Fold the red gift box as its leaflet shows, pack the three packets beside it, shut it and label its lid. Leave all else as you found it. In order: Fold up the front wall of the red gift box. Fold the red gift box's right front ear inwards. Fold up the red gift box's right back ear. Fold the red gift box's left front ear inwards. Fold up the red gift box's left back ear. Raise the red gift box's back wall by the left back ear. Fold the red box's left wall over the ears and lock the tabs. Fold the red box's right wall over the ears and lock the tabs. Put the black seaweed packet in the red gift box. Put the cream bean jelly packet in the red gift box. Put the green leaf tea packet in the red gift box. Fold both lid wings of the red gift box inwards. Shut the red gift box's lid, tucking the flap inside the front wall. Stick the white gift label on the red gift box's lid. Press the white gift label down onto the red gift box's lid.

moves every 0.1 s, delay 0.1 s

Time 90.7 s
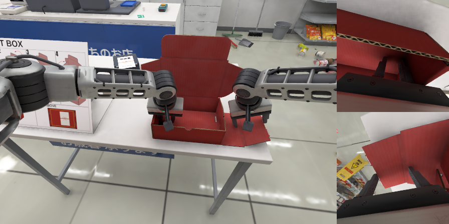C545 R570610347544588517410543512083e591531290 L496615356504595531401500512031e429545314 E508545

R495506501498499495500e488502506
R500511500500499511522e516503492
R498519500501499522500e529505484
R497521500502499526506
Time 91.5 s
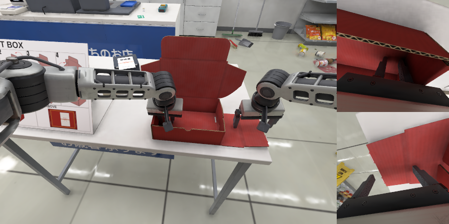C545 R573614347513597520401510512105e601534282 L495616355504595530401500512030e428545314 E508545

R490513501500500508500
hold
hold
hold
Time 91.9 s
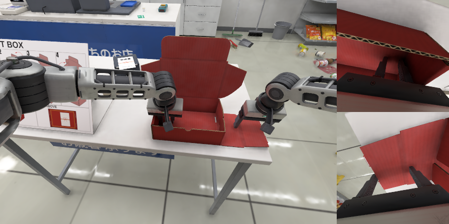C545 R571616347502598521401499512087e605537278 L496616355504595530401500512030e428545314 E508545

R496505500498499493500
R495503500498499485506
R495501500497500482500e478491520
R494501500497500483500
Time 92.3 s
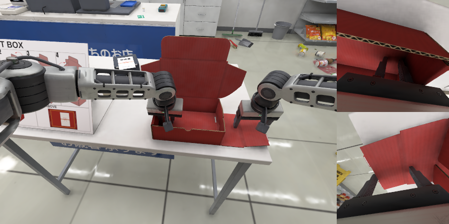C545 R571614347515597520402513512087e602535281 L495616355504595530401500512030e429545314 E508545

R493500500497500486500
R492499500498500490505
R490496501499500498500
R488494502500500507500
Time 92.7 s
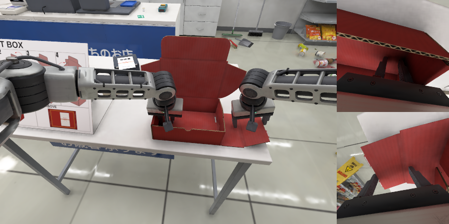C545 R570611347533593518406531512083e594532287 L495616355504595530401500512030e428545314 E508545

R485490502501499513500
R484490502501499516500
R483491502501499518500
R482493503501499519500
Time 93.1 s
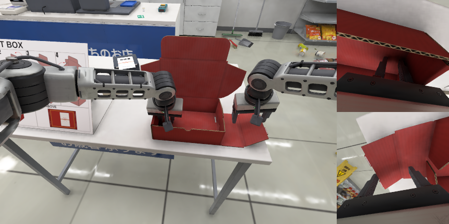C545 R566606348516597520402513512084e600530283 L495616355504595530401500512030e428545314 E508545

R480497503502499519500
R482501503502499517490
R492505502501500509488
R501510501499500501460
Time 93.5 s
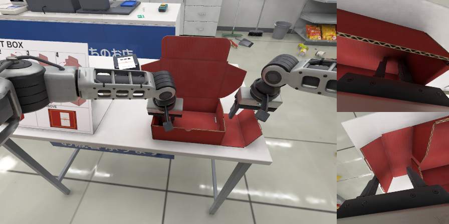C545 R561605348496597522401494511070e603532280 L496616355504595530401500512030e428545314 E508545

R508512500499500496460
R510512499499500495460e499499501
R508509500499500496500
hold
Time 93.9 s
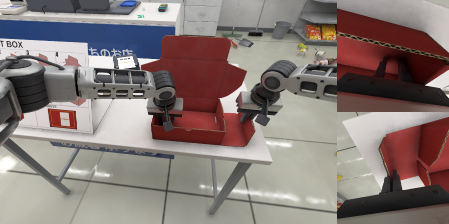C545 R564608348501598521401498511003e603533280 L496615355504595530401500512030e428545314 E508545

hold
hold
hold
R500494502499501492500
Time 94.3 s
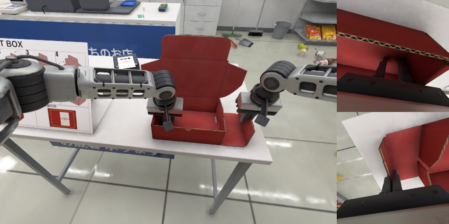C545 R564609348501598521401498511002e603533280 L496615355504595530401500512030e429545314 E508545

R498487502499501486500
R495483502500500484500
R494483503501500486500
R492483503501500486500
